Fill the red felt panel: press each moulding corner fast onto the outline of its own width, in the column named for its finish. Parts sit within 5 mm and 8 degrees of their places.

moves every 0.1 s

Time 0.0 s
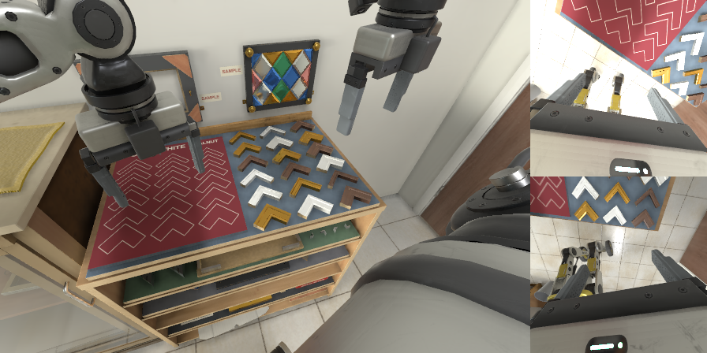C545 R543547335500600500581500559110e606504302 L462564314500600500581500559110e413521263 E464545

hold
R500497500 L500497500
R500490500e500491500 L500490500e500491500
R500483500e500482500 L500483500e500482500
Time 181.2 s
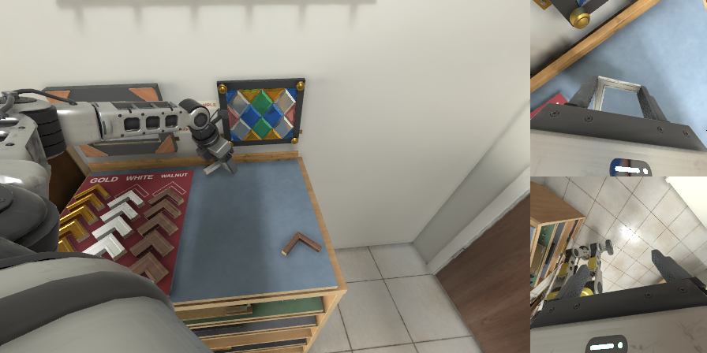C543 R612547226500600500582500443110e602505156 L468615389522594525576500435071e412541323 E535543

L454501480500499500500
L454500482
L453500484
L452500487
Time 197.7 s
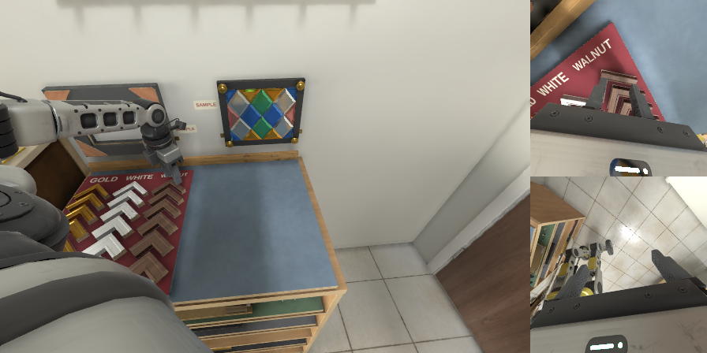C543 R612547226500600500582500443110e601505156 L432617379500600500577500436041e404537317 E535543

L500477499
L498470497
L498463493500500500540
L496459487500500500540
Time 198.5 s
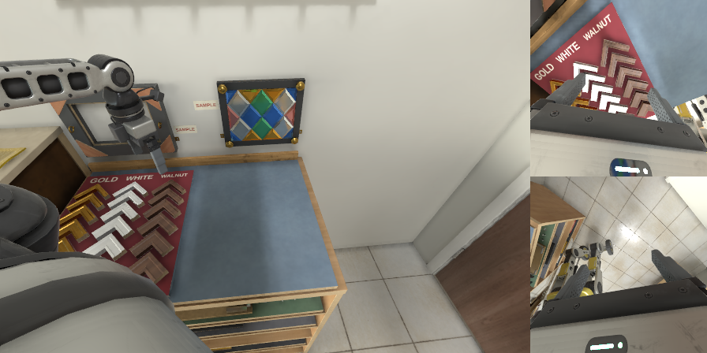C543 R612547226500600500582500443110e602505156 L428591366500600501577501436110e392522301 E535543

L485498453
L485500453
L485501453
L486501458e494485460
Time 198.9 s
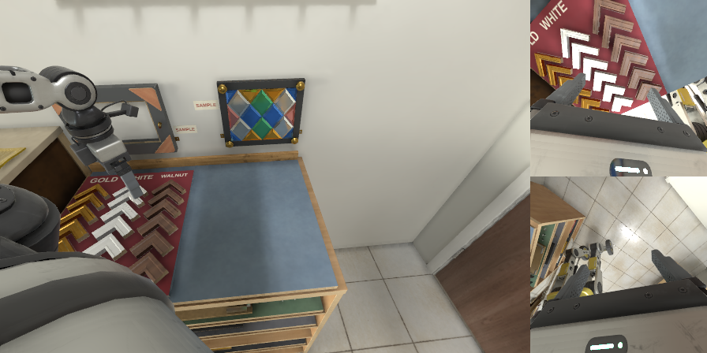C543 R612547226500600500582500443110e602505156 L420590343500600501577501436110e387512283 E535543

L488500464
L491500473
L494500481
L496500489
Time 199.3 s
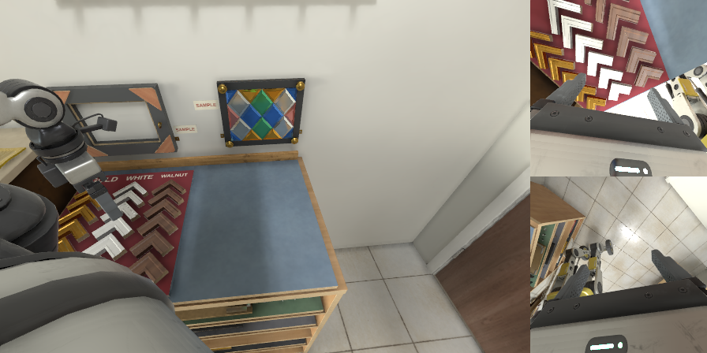C543 R612547226500600500582500443110e602505156 L416590331500600501577500436110e387507271 E535543

L498500494
hold
hold
hold
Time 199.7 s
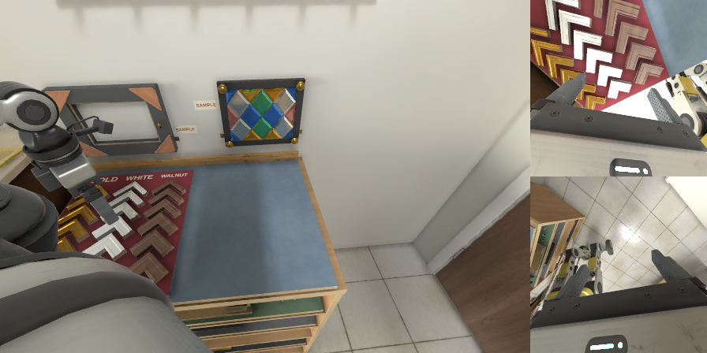C543 R612547226500600500582500443110e602505156 L416590329500600500577500436110e387507269 E535543

hold
hold
hold
hold
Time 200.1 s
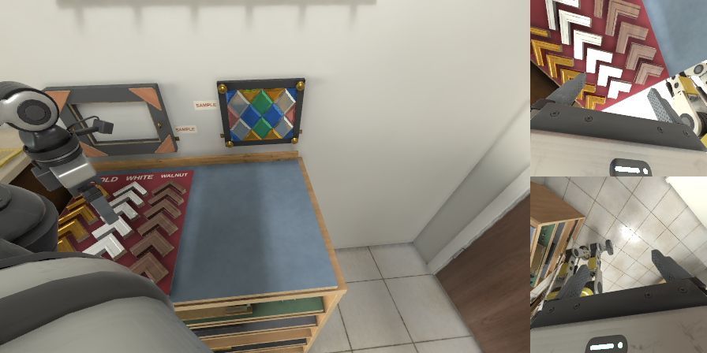C543 R612547226500600500582500443110e602505156 L416590329500600500577500436110e387507269 E535543

hold
hold
hold
hold
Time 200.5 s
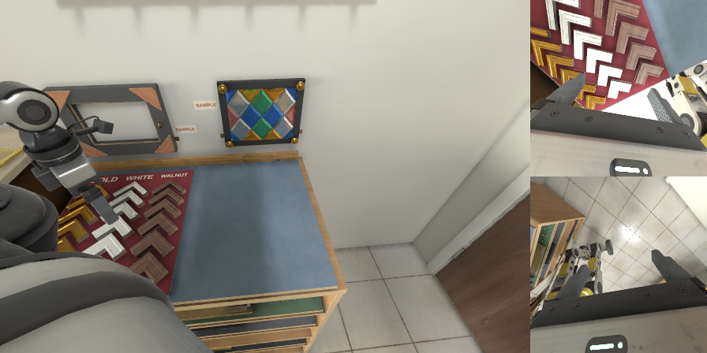C543 R612547226500600500582500443110e602505156 L416590329500600500577500436110e387507269 E535543

done
